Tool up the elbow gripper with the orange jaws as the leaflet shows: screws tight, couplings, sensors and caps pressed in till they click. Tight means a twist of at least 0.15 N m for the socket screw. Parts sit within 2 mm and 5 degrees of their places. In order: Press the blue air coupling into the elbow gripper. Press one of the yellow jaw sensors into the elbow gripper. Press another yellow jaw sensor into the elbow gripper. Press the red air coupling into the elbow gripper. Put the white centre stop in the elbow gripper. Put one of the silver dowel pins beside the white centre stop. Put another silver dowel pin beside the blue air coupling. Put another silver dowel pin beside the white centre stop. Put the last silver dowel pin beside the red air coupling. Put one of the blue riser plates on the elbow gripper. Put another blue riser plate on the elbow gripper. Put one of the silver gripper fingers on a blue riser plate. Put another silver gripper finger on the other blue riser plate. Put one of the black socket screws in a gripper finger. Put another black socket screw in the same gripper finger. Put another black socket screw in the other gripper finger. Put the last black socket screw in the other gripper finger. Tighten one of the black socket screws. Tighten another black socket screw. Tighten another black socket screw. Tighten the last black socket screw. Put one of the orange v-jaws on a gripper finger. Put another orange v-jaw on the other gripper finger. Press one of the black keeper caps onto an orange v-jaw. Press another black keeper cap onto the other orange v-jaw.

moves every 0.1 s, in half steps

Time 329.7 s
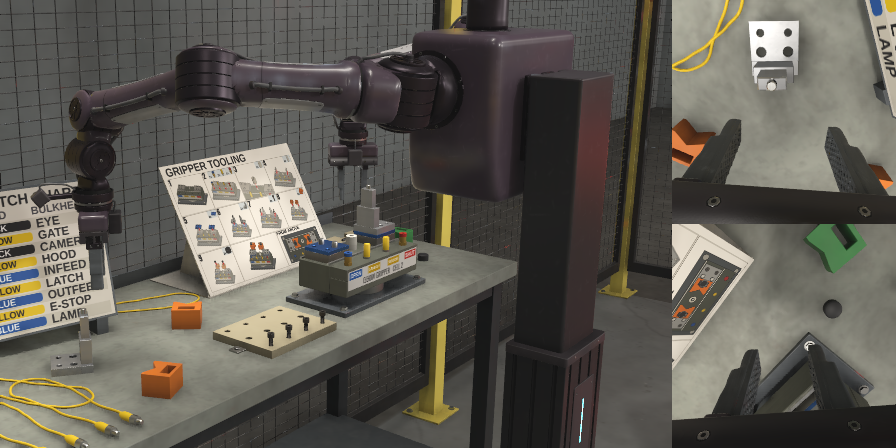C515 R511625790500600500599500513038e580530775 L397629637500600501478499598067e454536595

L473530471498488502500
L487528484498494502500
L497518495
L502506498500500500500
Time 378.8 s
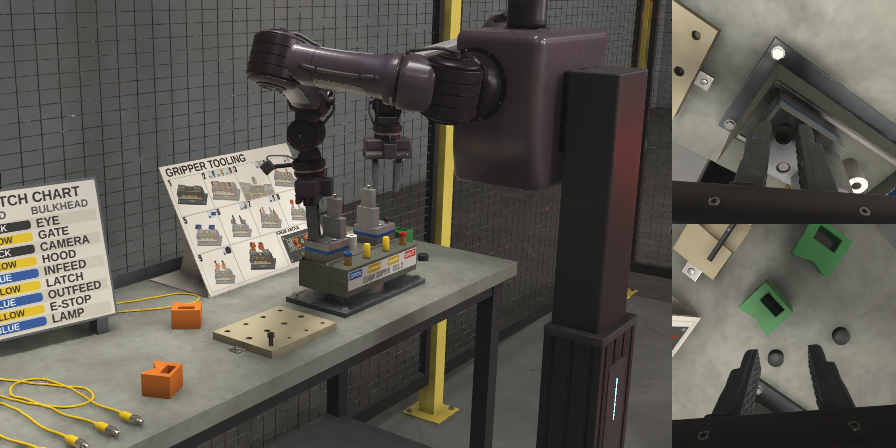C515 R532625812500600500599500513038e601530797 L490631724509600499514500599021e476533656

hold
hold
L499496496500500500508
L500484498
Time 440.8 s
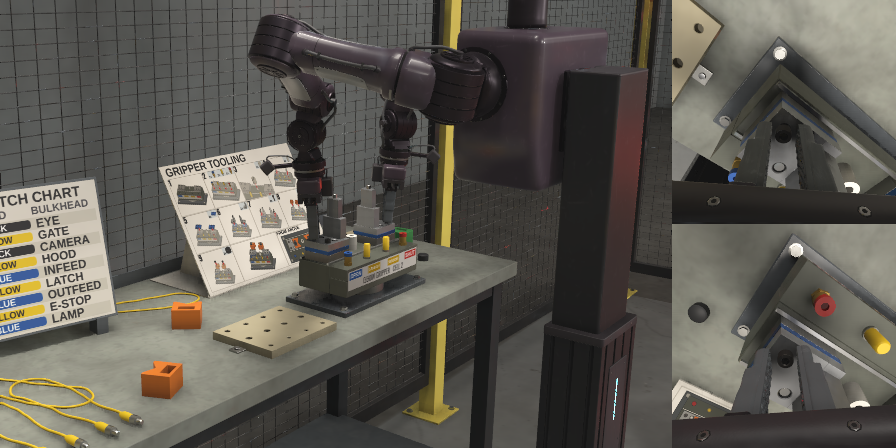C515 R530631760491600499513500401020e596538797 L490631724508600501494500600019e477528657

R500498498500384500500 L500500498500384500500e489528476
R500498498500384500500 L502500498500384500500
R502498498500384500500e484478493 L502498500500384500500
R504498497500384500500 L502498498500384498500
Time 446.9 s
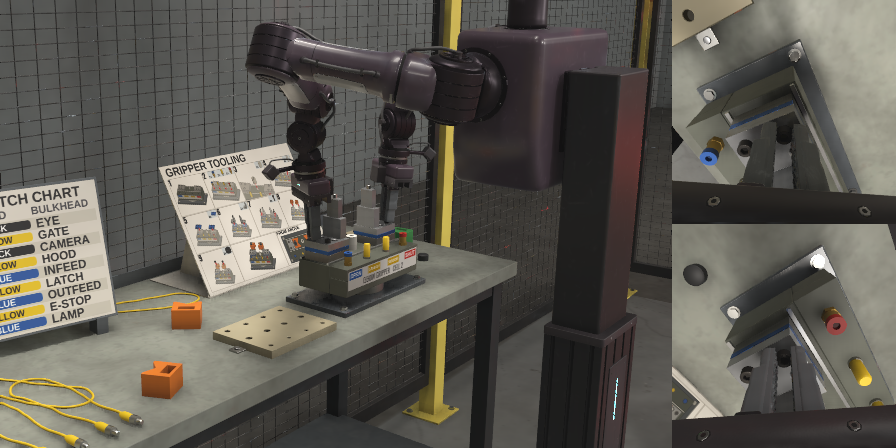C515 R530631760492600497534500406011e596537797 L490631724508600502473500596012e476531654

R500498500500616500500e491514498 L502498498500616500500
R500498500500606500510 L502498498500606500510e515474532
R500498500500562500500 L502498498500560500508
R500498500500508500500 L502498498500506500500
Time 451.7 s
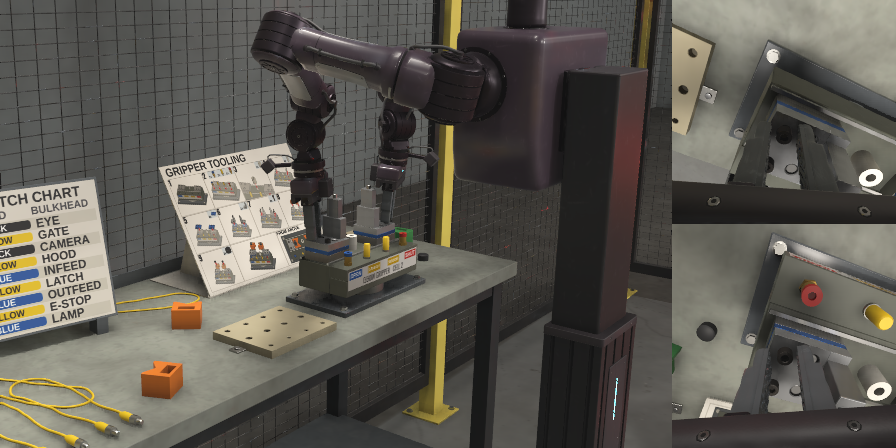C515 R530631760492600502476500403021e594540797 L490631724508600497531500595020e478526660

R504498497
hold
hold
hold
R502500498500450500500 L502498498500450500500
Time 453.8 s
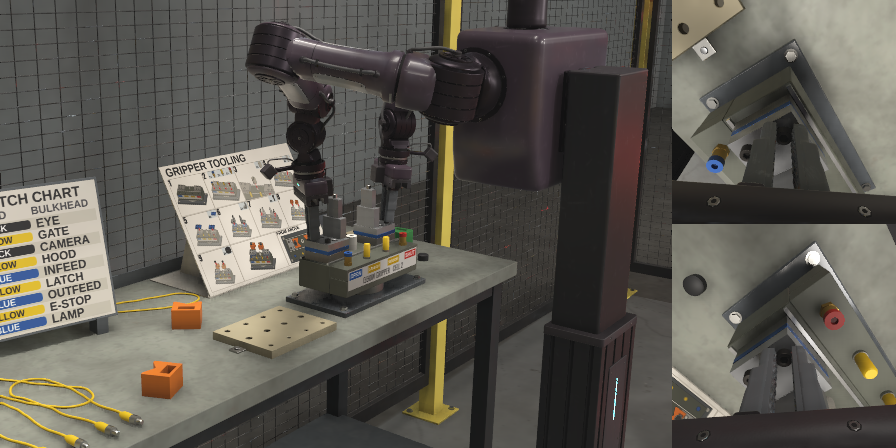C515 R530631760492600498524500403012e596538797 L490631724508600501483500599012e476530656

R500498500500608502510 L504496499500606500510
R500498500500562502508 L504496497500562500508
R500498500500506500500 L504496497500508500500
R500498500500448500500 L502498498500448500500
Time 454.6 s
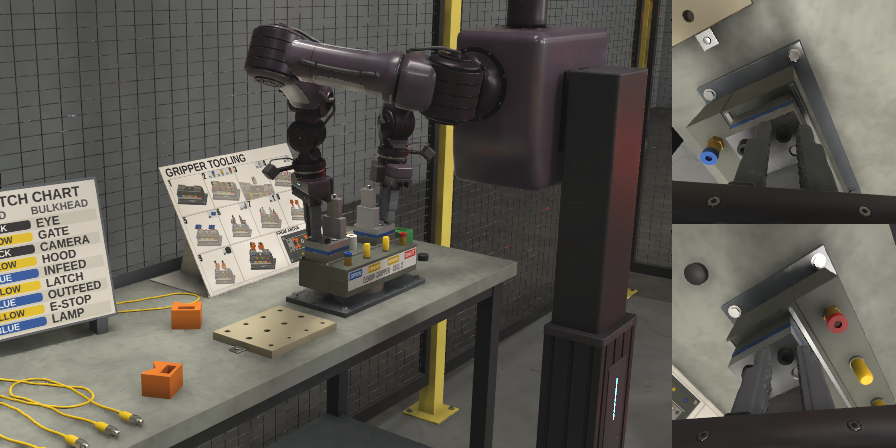C515 R530630760493600495554500416020e596537797 L490631724507600504452500588020e475532653

R504500497500384500500e484480493 L504500497500384500500e492526483
R502500500500384500500 L502498500500386500500
R500498500500394500487 L500500498500394500486
R502498498500438500500 L502500498500438500500
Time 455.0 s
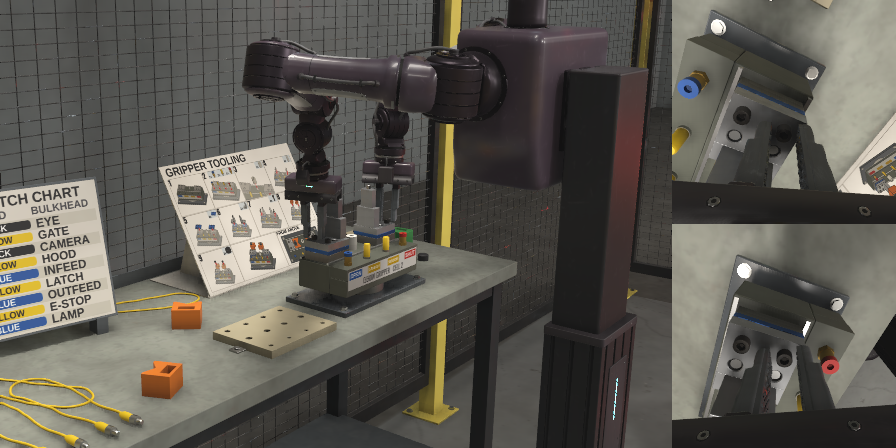C515 R530631760499600491599500486020e593533795 L490631724501600508402500521020e474538650

R502498498500492502500 L502498498500492500500e501496504
R504500497500552502500e507506503 L502498500500552500500e504484507
R502500500500596500500 L502498500500596500500
R502498500500614500500 L502498500500612500500
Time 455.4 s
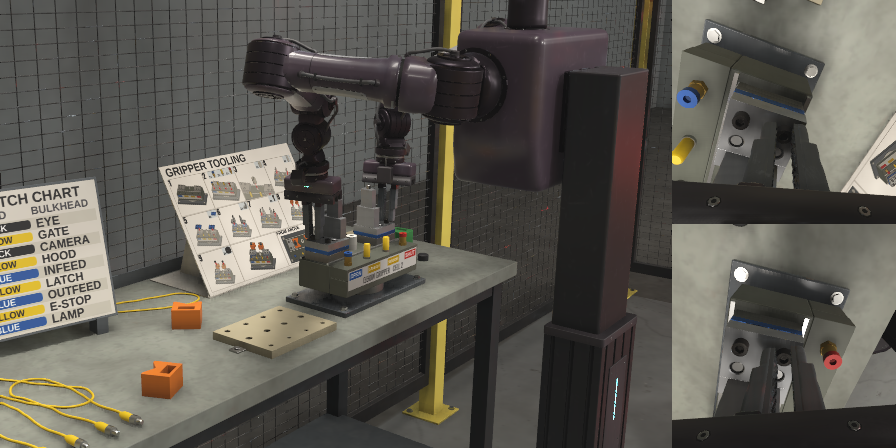C515 R530631760496600492590500457011e594534796 L490631724504600507413500549012e474536651

R502498500500616500500 L502498500500616500500e506476521
R502498500500614500496 L502498500500616500500
R502498500500614500500e494514499 L502498498502616500500e513470532
R502498500500616500500 L502498498502616500500
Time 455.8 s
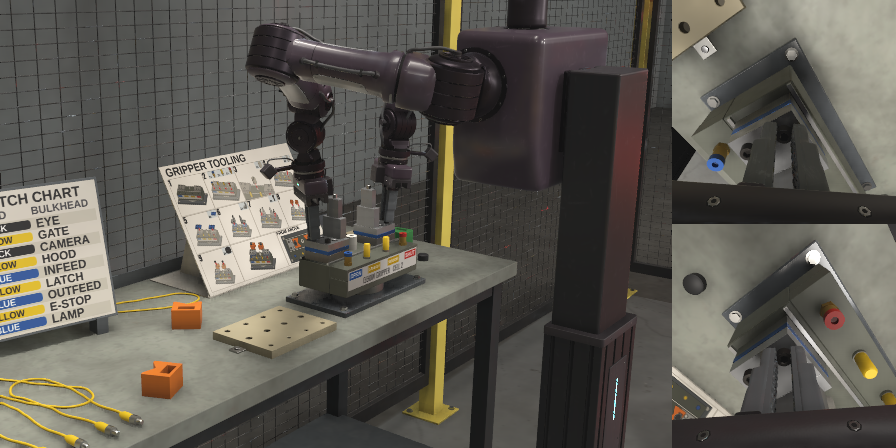C515 R530631760491600498524500403011e596538797 L490631724509600501484500599011e476530656

R502498500500608500510 L502498498500606502510
R502498500500562500500 L502498498500560502509
R502498500500506500500 L502498498500506500500
R502498500500448500500e502488500 L502498498500448500500
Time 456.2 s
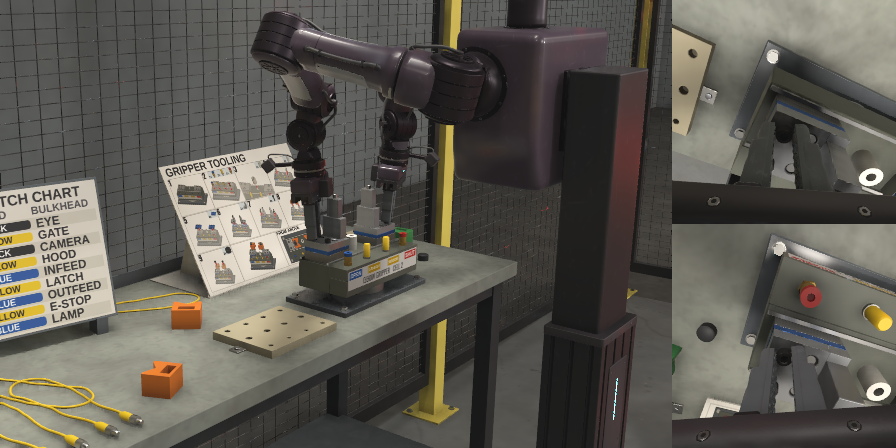C515 R530631760492600502478500403019e595541797 L490631724508600497529500596021e478527660

R502498498500404500500 L502500498500404500500e489522478
R502498498500388500500 L502500498500388500500
R502498498500386500500 L502498498500386502500
R502500498500384500500e491484496 L502498498500384500500
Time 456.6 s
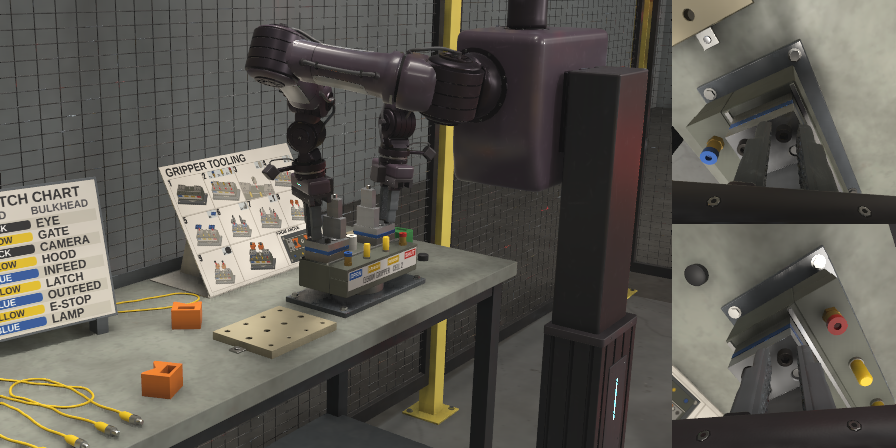C515 R530630760493600495554500416021e596537797 L490631724507600504452500588020e475532653

R502498498500384500500 L502498498500384500500
R500498498500384500500e478476490 L502500498500384500500e496522493
R502498498500394500486 L502500498500394500486
R502498498500438500500 L502498500500438500500
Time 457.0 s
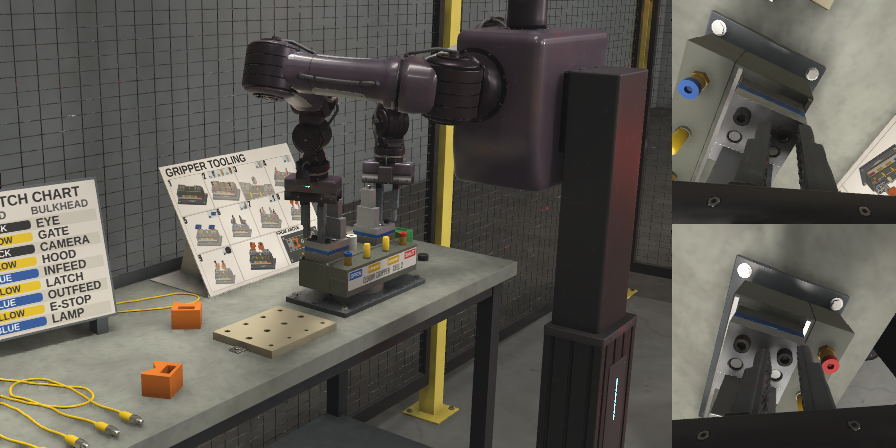C515 R530630760499600491599500486021e592532795 L490631724502600508402500521020e474537650

R502500498500494502500 L502498500500494500500
R502500500500552502500 L502498500500552500500
R502500500500596500500e514518507 L502500500500596500500e502480510
R502500500500612500500 L502500500500612500500
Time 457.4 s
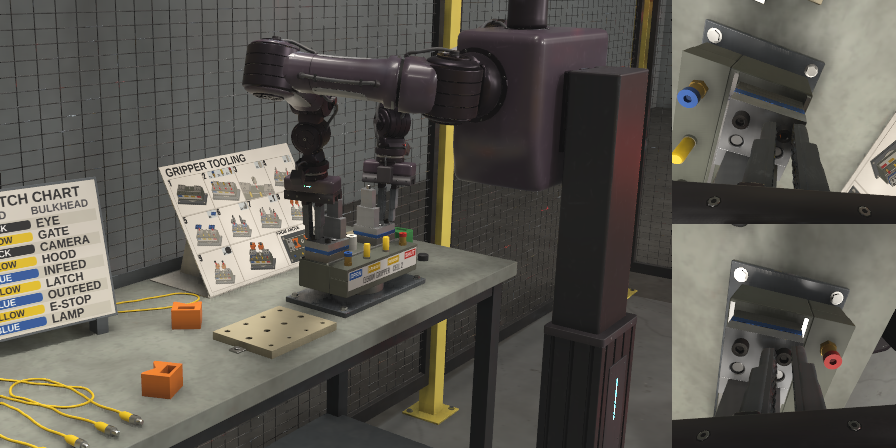C515 R530630760496600492590500456012e594534796 L490631724504600507413500550012e474536651

R502500500500614500500 L502500500500614500500
R502500500500616500500e502518502 L502498498500616500500e510474527
R500500500500616500500 L502498498502616500500
R500500500500616500500 L502498498502616500500e515470534
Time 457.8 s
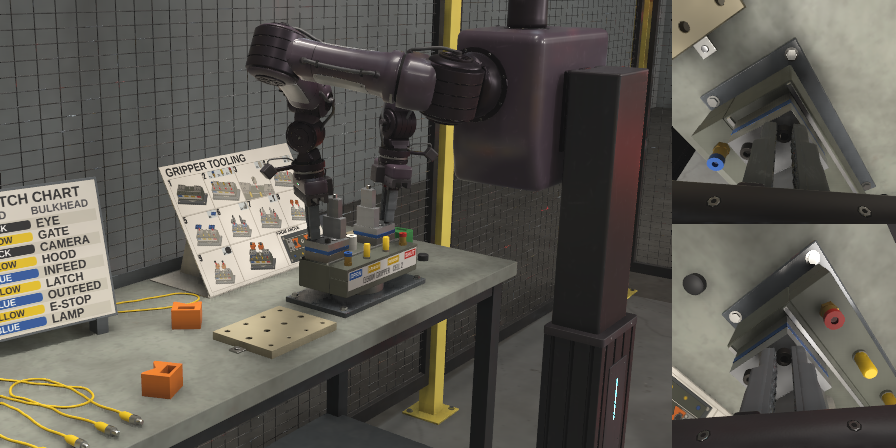C515 R530630760492600498524500403012e596538797 L490631724509600501483500599012e476530656

R500498500500606500510 L502498498500606502510
R502498500500562500508 L502498498500562502508
R502498500500516500500 L502498498500514500500
hold
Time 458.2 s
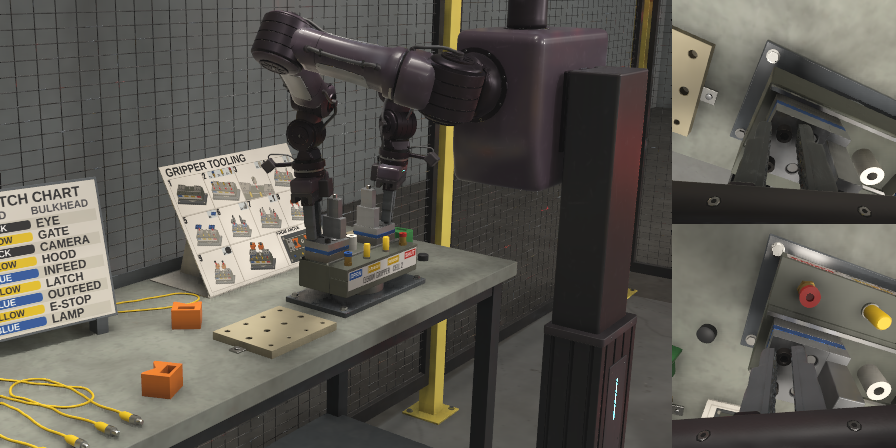C515 R530630760492600502475500403016e595541797 L490631724508600497532500595021e478526660

hold
R502500498500498500500
hold
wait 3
R502498498500450500500e500486500 L502500498500450500500
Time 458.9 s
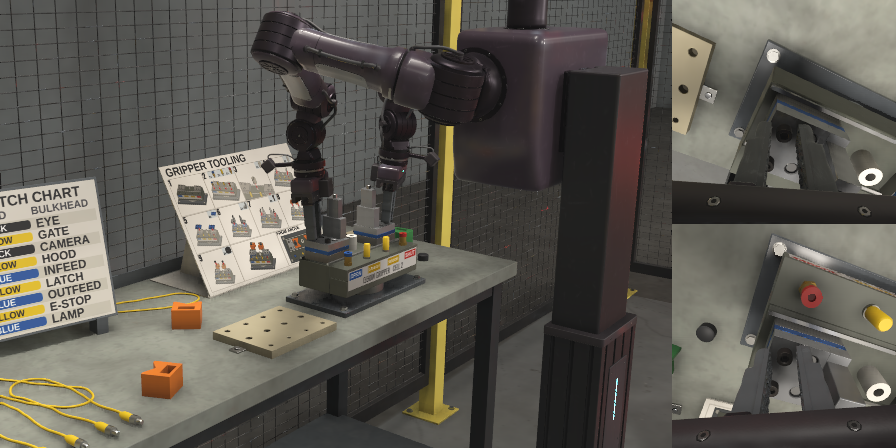C515 R530631760492600502476500403020e595541797 L490631724508600497531500595020e478526660

R502498498500402500500 L502500500500402500500
R500498500500386502500 L502500498500386502500
R502500498500384500500e500486500 L501500496500384502500
R502498498500384500500 L502498498500384500500e491526475
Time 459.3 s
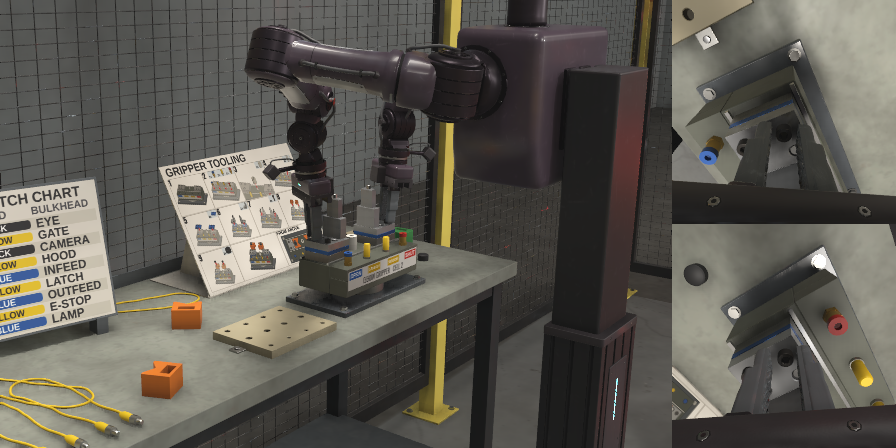C515 R530631760493600495554500416020e596537797 L490631724507600504452500588020e475533653

R502498498500384500500 L502498498500386500500
R502498498500386502500e480478490 L500498500500386500500
R502498498500394502487 L500500498500394500487
R502498500500438500500 L502498498500438500500e500506502
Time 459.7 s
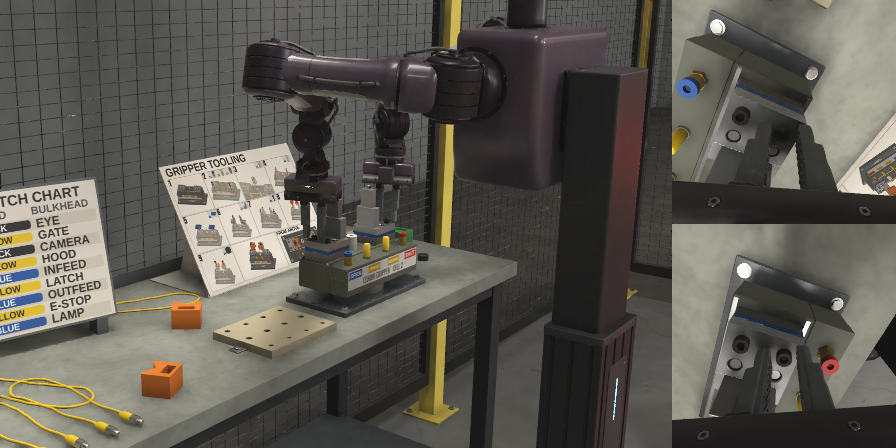C515 R530631760498600491599500486020e593532795 L490631724502600508402500521020e474538650

R502498500500494500500 L504498497500492500500
R504498497500552500500 L504498499500552500500
R504498497500594500500 L502498500500596500500
R500500498500612500500e509518506 L502498500500612500500e506478517
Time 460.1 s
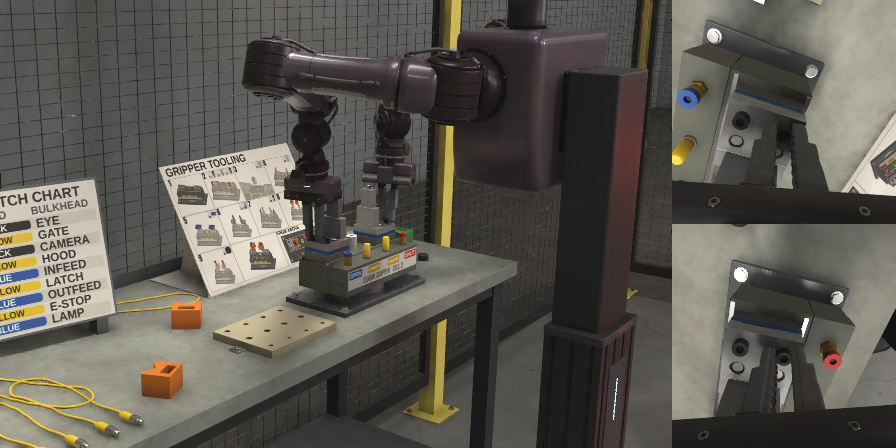C515 R530630760496600492590500457011e595535796 L490631724504600507413500550011e474536651

R502500500500616500500 L502498500502616500500
R502500500500616500500 L502498500502616500496
R502500500500614500496e494516499 L502498500500614500500e513472534
R500500500500614500500 L504498497500614502500
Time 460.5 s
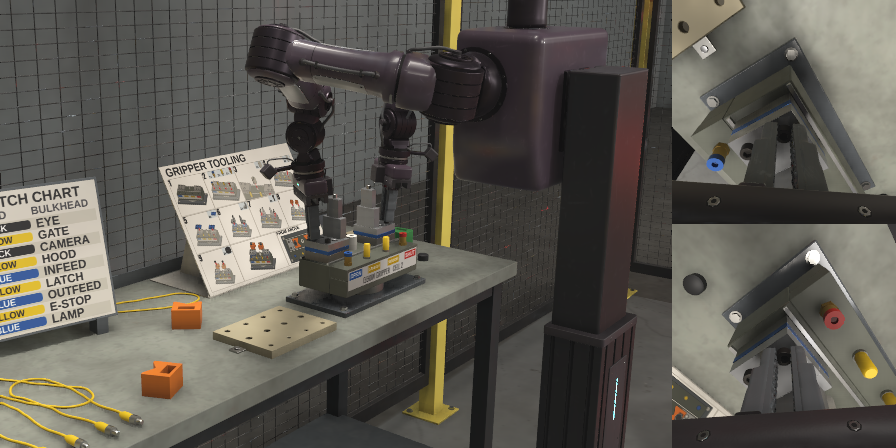C515 R530630760491600498524500403011e596538797 L490631724509600501483500599010e476530656

R502500500500606500510 L502498498500608502510
R502498500500562500500 L502498498500562500500
R502498500500508500500 L502498498500506500500
R502498500500448500500e502490500 L504498497500448500500e494512489
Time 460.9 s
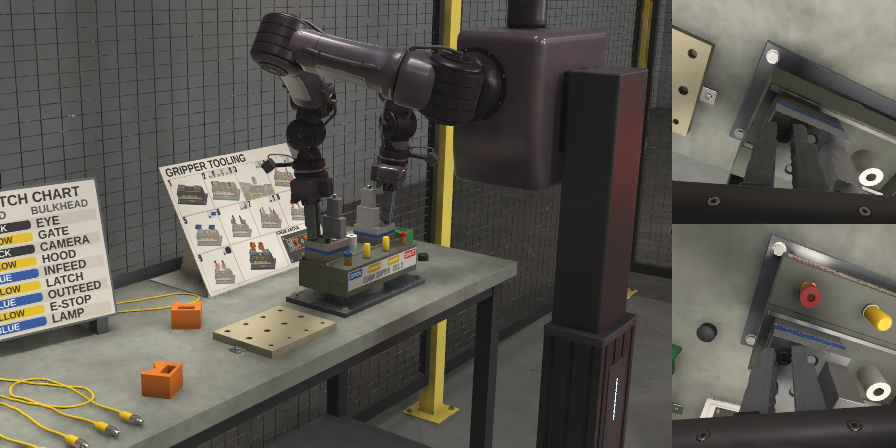C515 R530630760492600502477500403019e595541797 L490631724508600497529500596017e478527659

R502500498500404500500 L504498497500404500500
R500498498500388500500 L502500498500386500500
R500498498500386500500e498482498 L500500498500386500500e489528476
R502498498500384500500 L500498498500384500500
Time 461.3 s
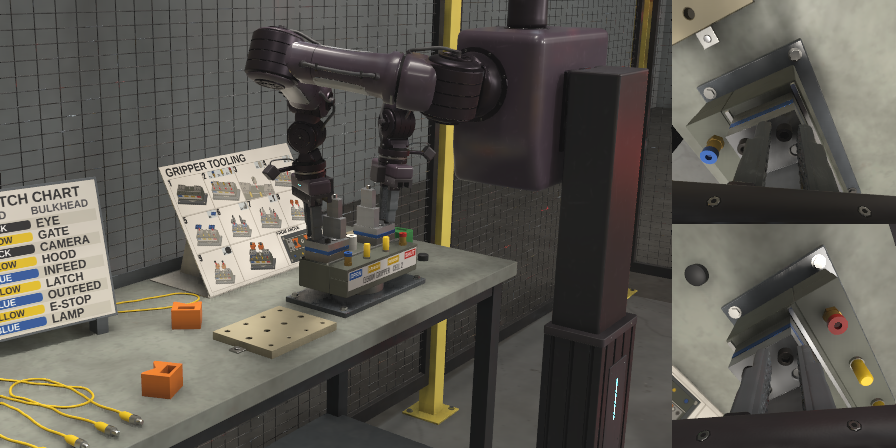C515 R530630760492600496544500410021e596537797 L490631724508600503462500592020e475533653

R504500497500384500500 L500498500500384500500
R502500498500384500500e480478492 L502500498500386500500e496524491
R502498498500392500486 L502500498500394500486
R502498500500438500500 L502498498500438500500
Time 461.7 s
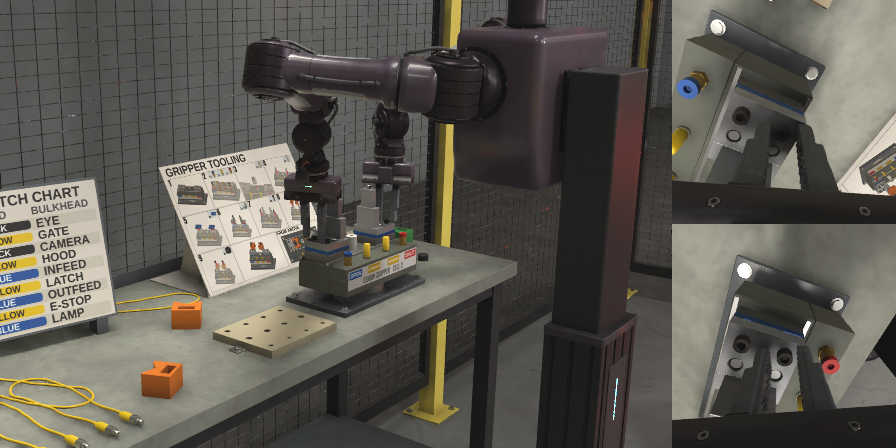C515 R530631760499600491599500486021e592533795 L490631724502600509402500521020e474538650

R502498500500494500500 L504500497500494500500
R502498498500552502500 L504498499500552500500
R502500498500594502500e516518507 L502498500500596500500e505478515
R502500498500612500500 L502498500500612500500
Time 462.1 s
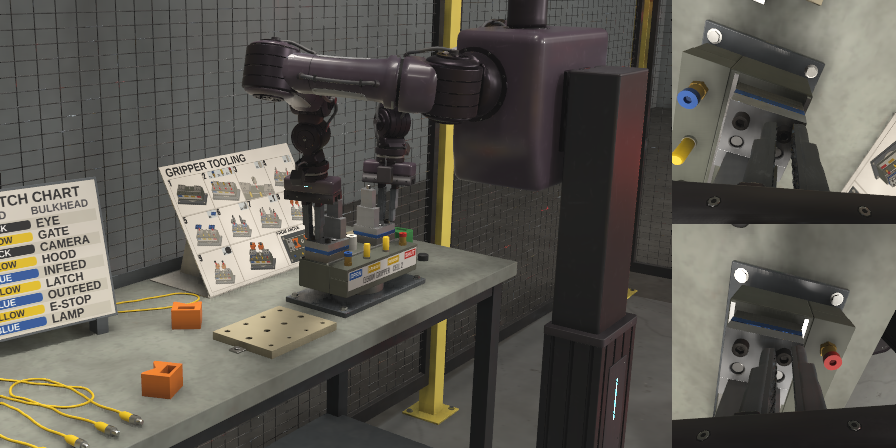C515 R530630760496600493590500457012e594534796 L490631724504600507413500550011e474536651

R502500498500616500500 L502498500500616500500
R500500498500616500500e503518504 L502498500500616500500e510472531
R500500498500616500500 L504498499502614500500
R500498500500616502500 L504498499502614500500
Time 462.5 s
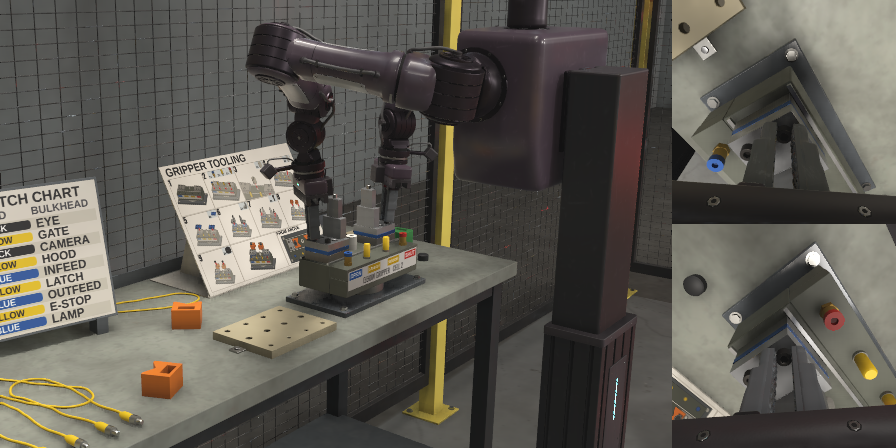C515 R530630760492600498524500403012e596538797 L490631724508600501483500599011e476530656

R500498500500608502510e491514498 L504498499500608500510
R500498500500562502508 L504498497500562500508e511482524
R500498500500506500500 L504498497500506500500
R500500498500448500500 L504498497500448500500
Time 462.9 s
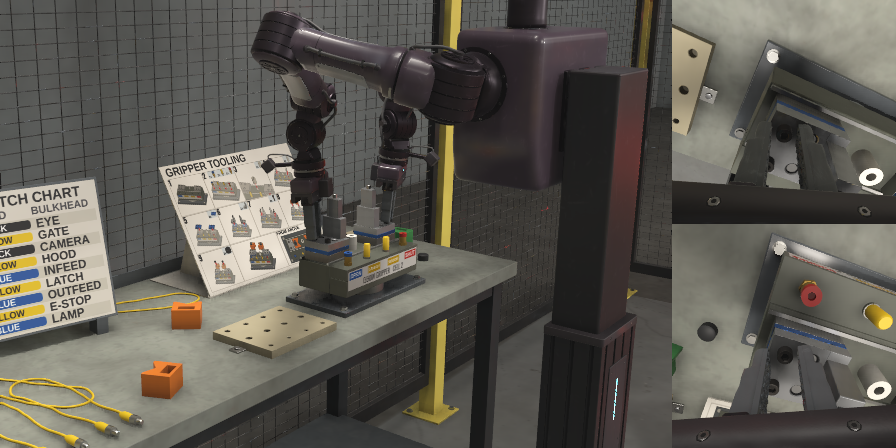C515 R530630760492600502478500403022e594540797 L490631724508600497529500596019e478526660

R502500498500404500500 L502500498500404500500
R502498498500388500500e504488501 L499498496500388502500
R502498498500384500500 L500498498500386502500
R502498498500384500500e491480496 L502500498500384500500e492526479
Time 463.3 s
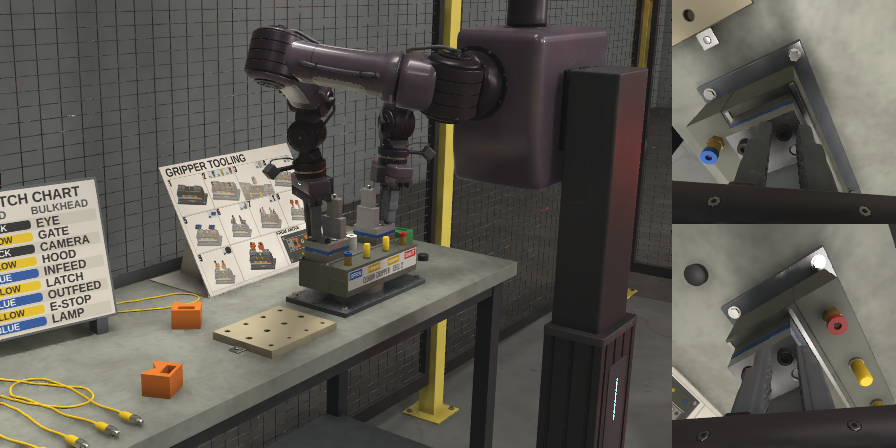C515 R530630760493600496554500416020e596537797 L490631724507600504452500588019e475533653

R504500497500386500500 L502500498500384500500
R502498500500384502500 L502498500500384500500
R502498498500392502487e478478490 L502498498500394500487e498520492
R502498498500438500500 L502498498500438500500
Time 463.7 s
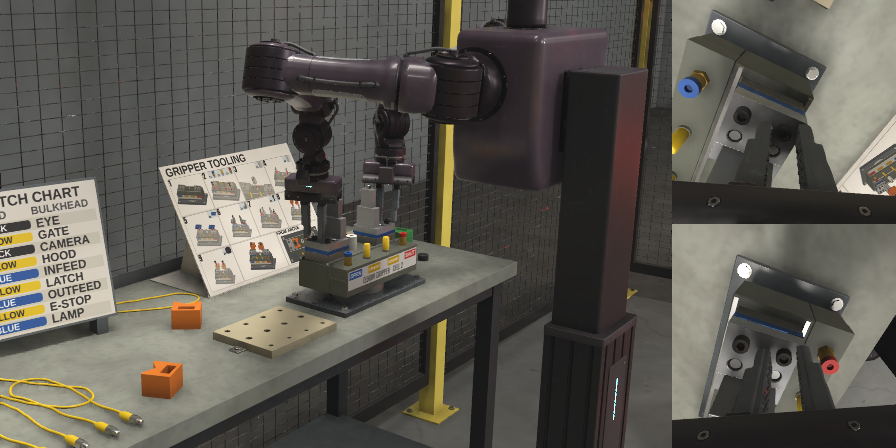C515 R530631760498600491599500487020e593533795 L490631724502600508402500521019e474538650

R500498500500494500500 L502498500500494500500
R502500500500552500500 L502500500500552500500
R504498497500596500500 L502498500500596500500e502480508
R502498498500614500500 L502498500500612500500
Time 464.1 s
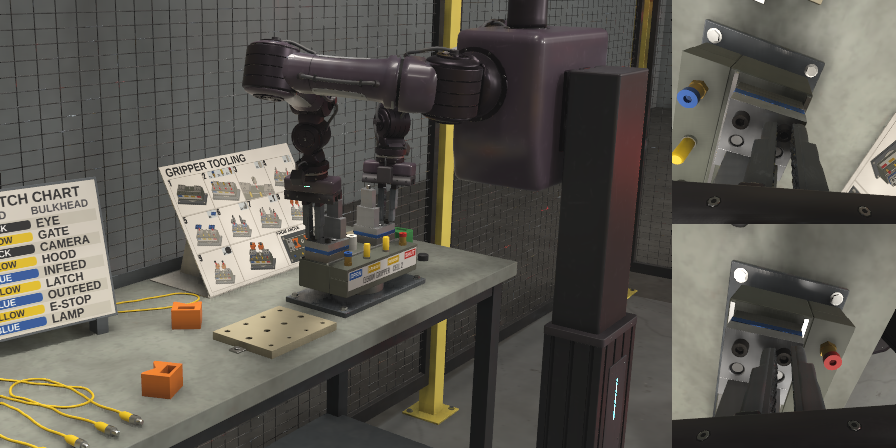C515 R530631760497600492594500467011e594534796 L490631724503600508408500540011e474536651

R502498498500616500500 L502498498502614500500
R500498498500614500496e502516502 L502498498502616500500e509474525
R500498500500614500500 L502498498500616502495
R500498500500616500500 L502498498500616502500
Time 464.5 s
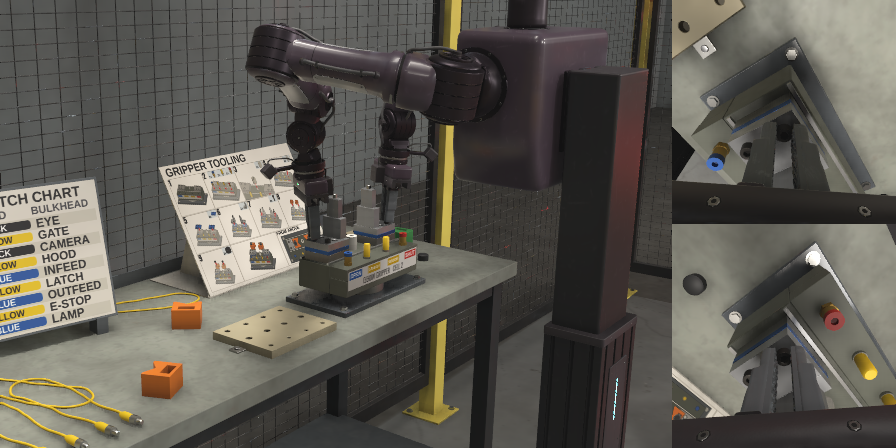C515 R530631760492600497535500406011e596539797 L490631724508600502472500596012e476530656

R500498500500608500510e487512497 L502498498500608500510e515472534
R500498500500564500508 L500498498500562500508
R502498500500518500500 L500498498500514500500
hold
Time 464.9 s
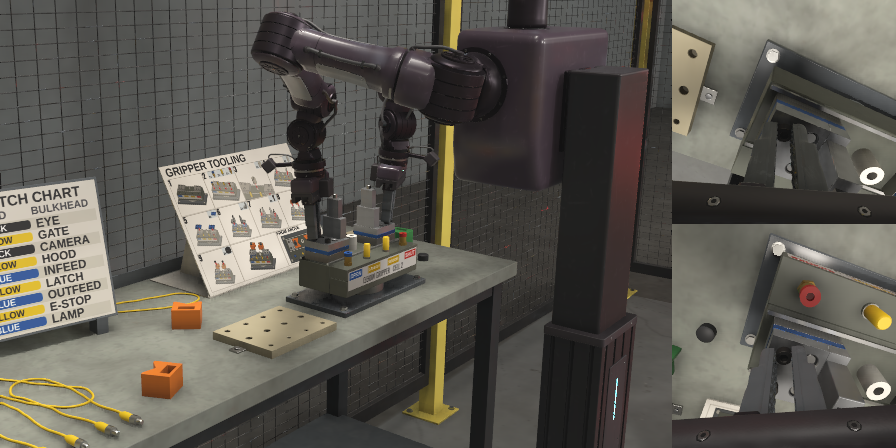C515 R530631760492600502475500403018e595540797 L490631724508600497532500595014e478527660

R502498500500498500500
hold
hold
hold
hold
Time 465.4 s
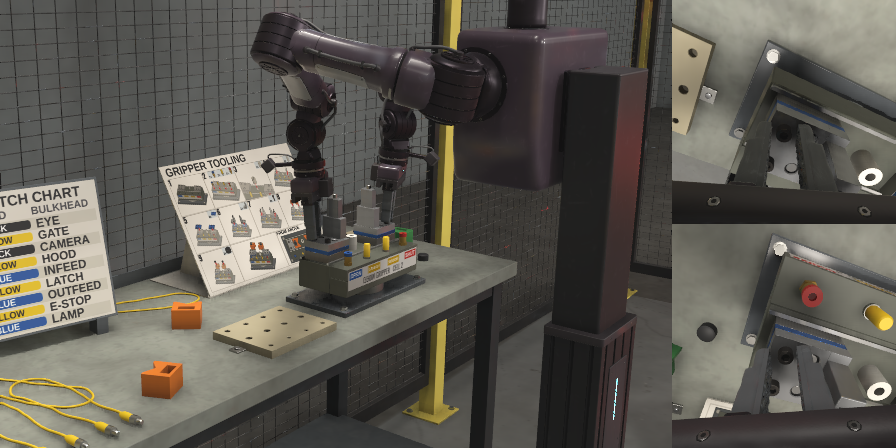C515 R530630760492600502476500403020e595540797 L490631724508600497531500595020e478527660

R502500498500450500500 L502500498500450500500
R502500498500400500500e504488501 L502500498500402500500e486528474
R502498498500386502500 L502498498500386500500
R501498496500386502500 L502498498500384500500
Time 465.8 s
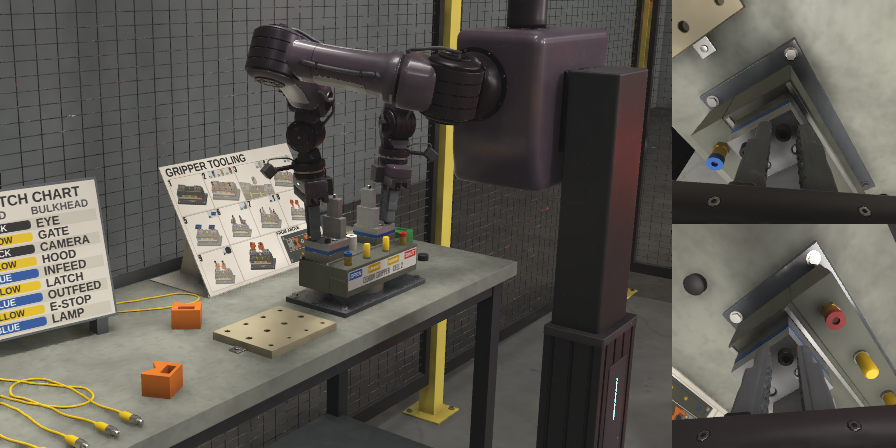C515 R530631760492600497534500406020e596538797 L490631724508600502473500596020e476531655

R501498496500384500500e489480494 L502500498500384500500e492524481
R502498498500384500500 L502500500500384500500
R500498500500384502500 L502498500500386500500
R502500500500392500480e475480489 L502498498500394500480
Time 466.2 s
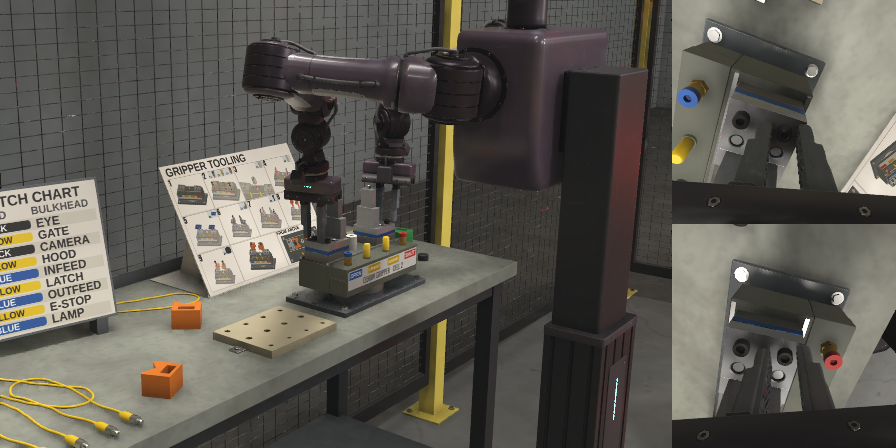C515 R530631760498600491597500477020e594534796 L490631724503600508405500530020e474537650

R502498498502434500500 L502498498500434500500
R502498498502478502500 L502498498500476500500
hold
L502500500
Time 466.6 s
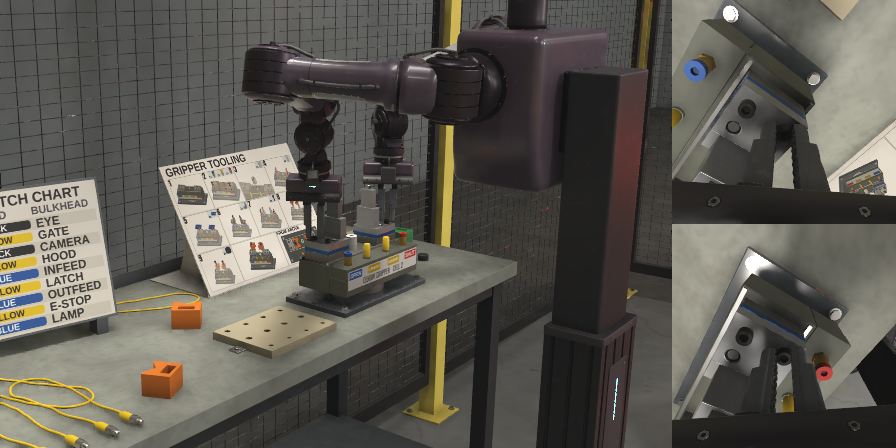C515 R530631760499600492600500496011e592532795 L490631724501600509401500510012e474539649

hold
R502498500498508500500 L502500500500510500500
R502498500498548500500 L502500500500550500500e501484506
R502498498500592500500 L502500498500594500500
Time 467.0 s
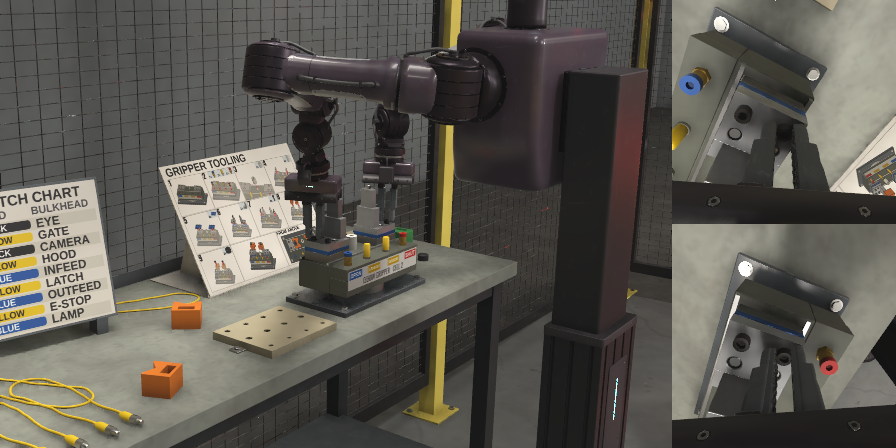C515 R530631760498600491598500481011e593533796 L490631724503600508404500526012e474537650

R502498498500612500500 L502500498500612502500
R502498500500618500500e507520503 L502500498500616502500
R502498502500618498500 L502500498500616500500
R502498500500616500500 L502500498500616500500e513470534
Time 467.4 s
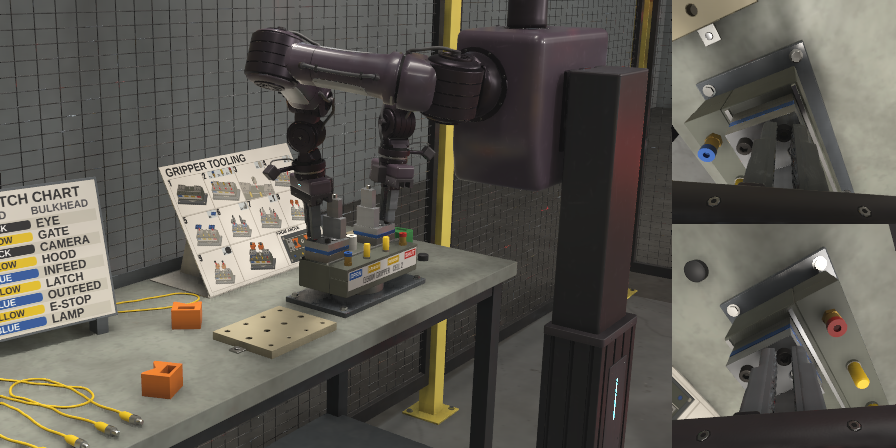C515 R530630760492600496548500412012e596538797 L490631724508600504458500591011e475533654

R500498500500616500500e491512498 L502500498500618500500
R498498498500606500509 L502498498500608500510
R500500500500566500500 L500498498502566500508
R500500500500524500500 L500498498502524500500
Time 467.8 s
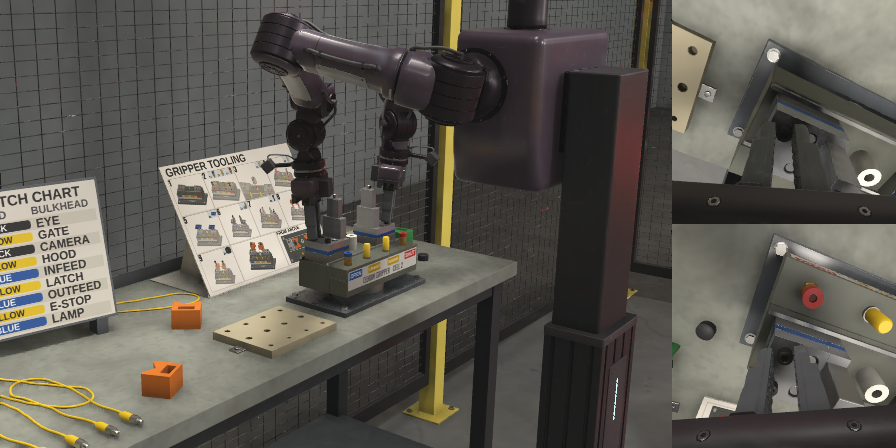C515 R530631760492600502477500403020e595540797 L490631724509600498530500595020e478527659

hold
hold
hold
hold
hold
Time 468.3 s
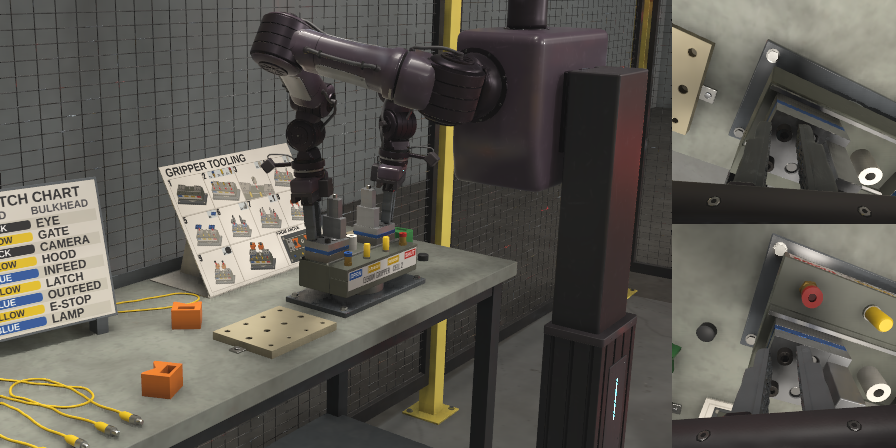C515 R530631760492600502477500403020e595540797 L490631724509600498531500595020e478527659

L502500500500450500500
L502500500500402500500
L501500496500386500500e489526476
L501498496500384500500
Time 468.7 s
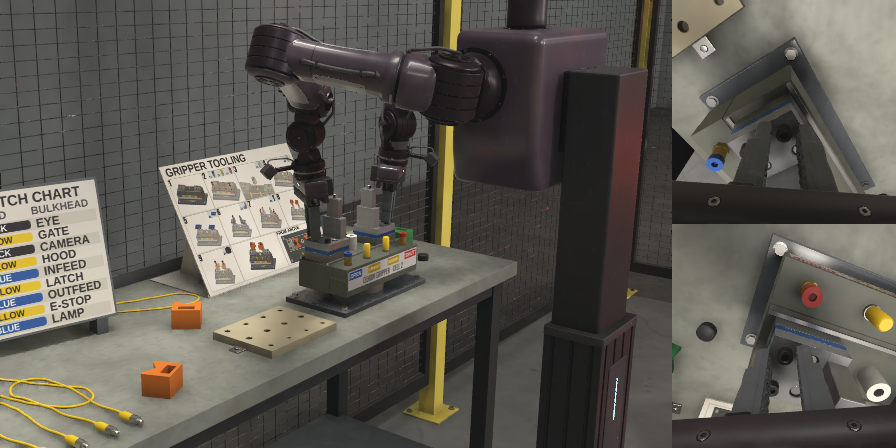C515 R530631760492600502477500403020e595540797 L490631724508600504462500593020e476531654

R502498498 L502498498500384500500
L502500498498384500500
L502500500498386500500
L500498500500392500480e500518500
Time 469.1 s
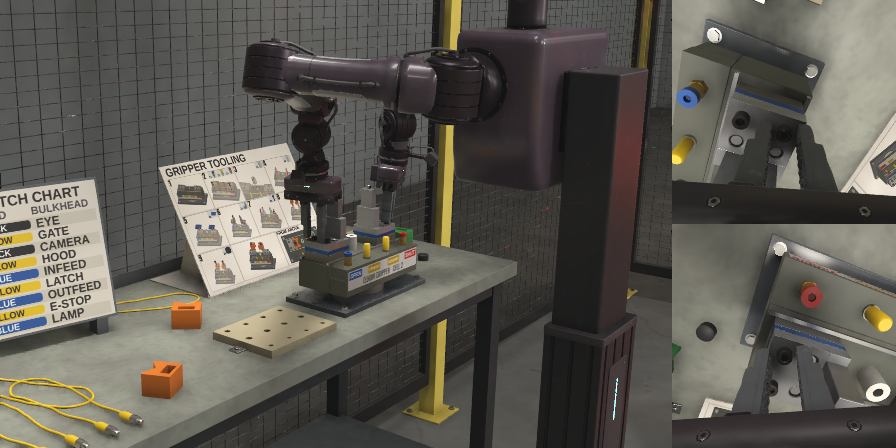C515 R530631760492600502477500403020e595540797 L490631724502600508405500530020e474538650

L502498500500434500500
L502498498500478500500
hold
hold
hold
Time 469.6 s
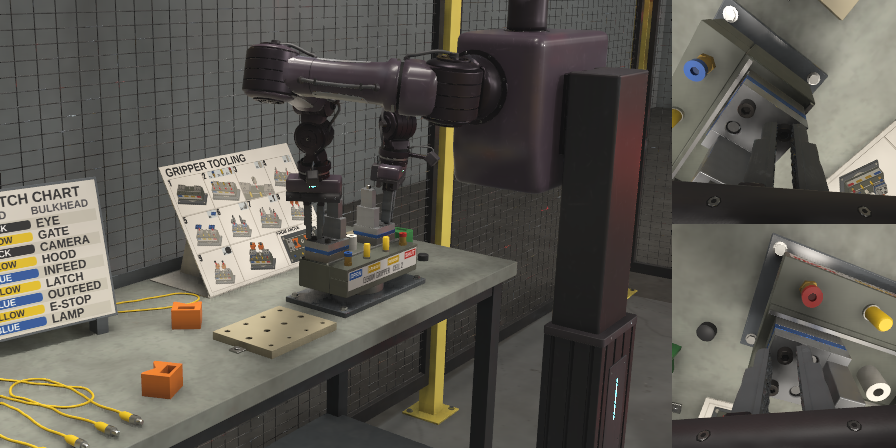C515 R530630760492600502477500403020e595541797 L490631724501600508401500510011e474538650

L502500498500508500500
L502500498500550500500
L502500498500596500500
L502500498500614500500e506474519
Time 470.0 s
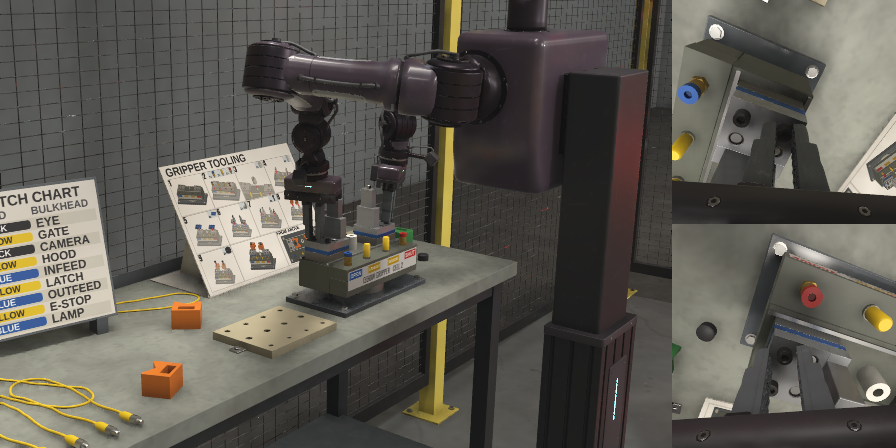C515 R530631760492600502477500403020e595541797 L490631724503600508407500536012e474537650

L502498500500616500500
L502498500502616500500
L502498500502614500500
L502498498502616502500e513470532
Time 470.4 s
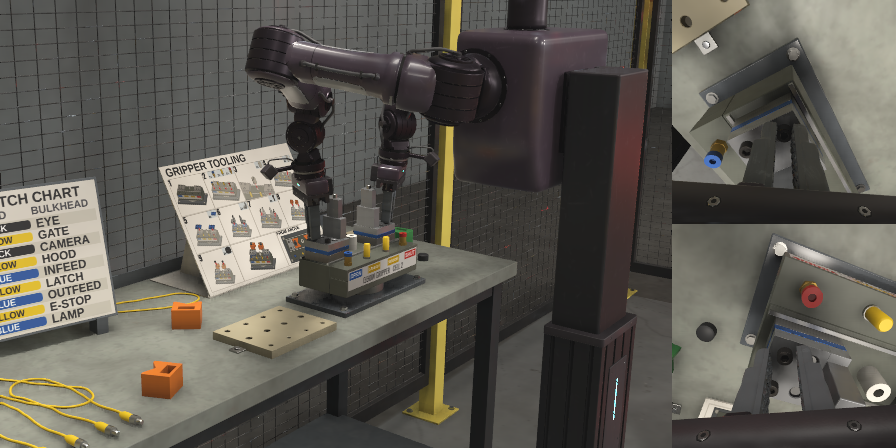C515 R530631760492600502477500403020e595540797 L490631724509600502468500595011e476531655

L502498498502608502510
L502498498500568500508
L502498498500524500500
hold
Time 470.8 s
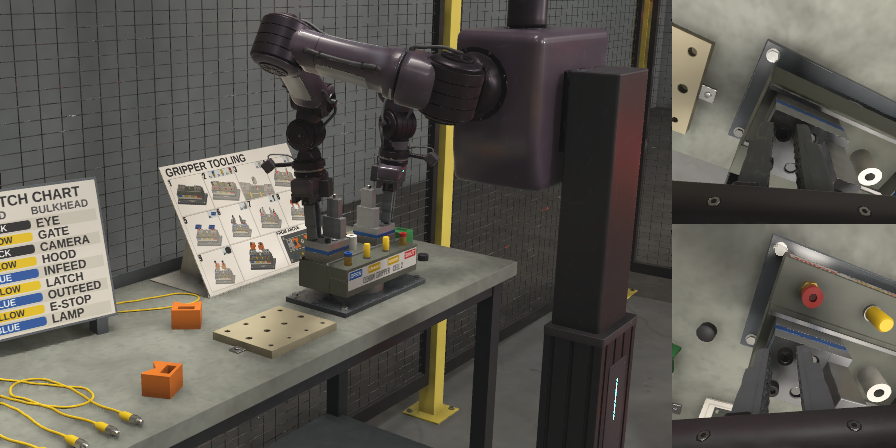C515 R530631760492600502477500403020e594540797 L490631724508600497531500595022e478527659

hold
hold
hold
hold
hold
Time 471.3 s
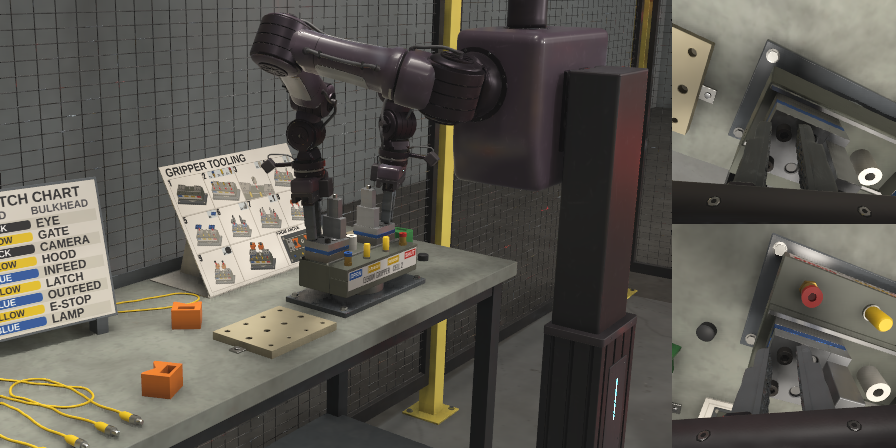C515 R530631760492600502477500403020e595540797 L490631724508600498531500595020e478527659

R502482498e498482498 L502480498500500500540
R504464501e502462498 L502456498500498500540
R510456510e512458499 L502430498500492500540
R520456526e527450501 L500412498498486502540
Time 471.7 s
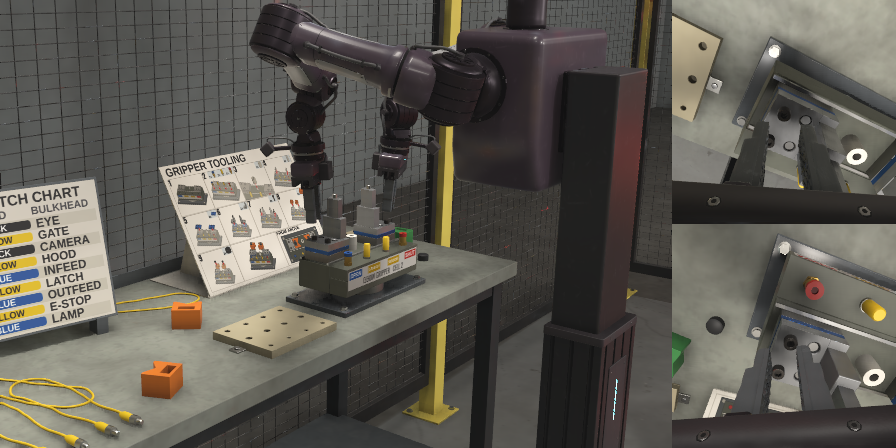C515 R531624761492600502477500403020e596533797 L490622724508600498528500596024e478523657

R535462552499500496500e546446503 L497396496498480502540
R546472572499500494500e560466506 L493388497498474500538e522432487
R553482585499500494500e567490508 L487386499496470501500e537416490
R558490592499500494500e567502508 L481388498496468503500e539424492
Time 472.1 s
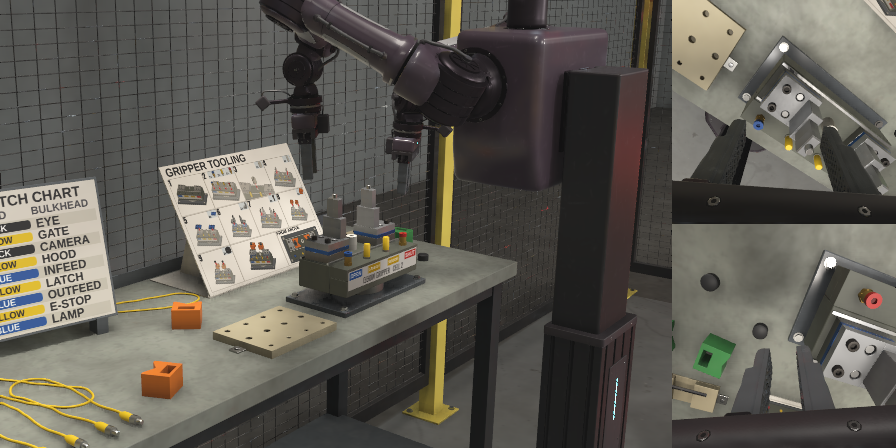C515 R541618779496600501477500403020e610526798 L487595724507600498506502600060e483508652

R555500587499500494500e558508504 L470392494496466503500e539432492
R549510576499502494500e542510504 L457400491498464502500e544438497
R537520558 L440420488498464502500e538452504
R527526541502500498500 L423442485498464500500e523476514
